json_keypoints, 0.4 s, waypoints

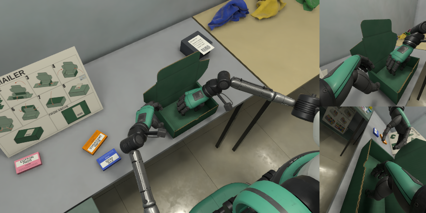R 525 28 819, 13 2 -99, 20 98 5, 47, tips 15 15 124, 21 77 125, 4 77 125, -12 78 121, -28 80 109. L 530 179 904, 4 -61 -79, -87 37 -33, 47, tips 15 -16 124, 21 -78 125, 4 -78 125, -12 -78 121, -27 -80 109. Base. Camera 124 456 1777, 44 -29 -85, -52 -85 2
{"right": {"points": [508.4, 24.8, 938.3, 517.8, -5.3, 817.7, 531.4, 60.7, 821.1], "thumb": [15.2, 14.8, 124.3], "index": [20.5, 77.3, 124.8], "middle": [4.4, 77.2, 125.1], "ring": [-12.3, 78.4, 121.4], "little": [-27.5, 80.4, 109.4]}, "left": {"points": [525.5, 252.6, 998.7, 501.2, 191.8, 892.7, 559.4, 166.9, 914.8], "thumb": [14.7, -15.6, 124.2], "index": [20.6, -77.5, 124.9], "middle": [3.7, -77.7, 125.4], "ring": [-12.2, -78.5, 121.2], "little": [-27.2, -80.0, 109.2]}, "base": [0.0, 0.0, 0.000]}

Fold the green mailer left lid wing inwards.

{"right": {"points": [509.4, 23.3, 931.7, 518.9, -4.7, 810.9, 531.9, 58.5, 814.6], "thumb": [14.5, 17.2, 124.5], "middle": [4.4, 77.3, 125.2], "ring": [-12.3, 78.7, 121.4], "little": [-27.2, 80.7, 109.4]}, "left": {"points": [544.1, 276.7, 979.3, 514.4, 194.2, 890.8, 578.6, 182.6, 905.3], "thumb": [15.0, -15.4, 124.3], "index": [20.6, -77.6, 124.9], "ring": [-12.2, -78.6, 121.2], "little": [-27.3, -80.2, 109.2]}, "base": [0.1, 0.1, 0.000]}
